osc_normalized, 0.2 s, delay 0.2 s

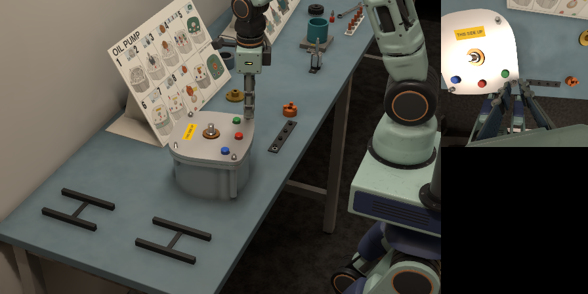R 424 -66 167, 0 0 -100, 34 -94 0, 21. Base. Camera -125 1283 1101, 34 -73 -59, -91 -42 -1

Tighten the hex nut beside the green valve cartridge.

[0.008, -0.002, 0.001, 0.004, 0.002, 0.636, 0.69, 0.000, 0.000, 0.000]
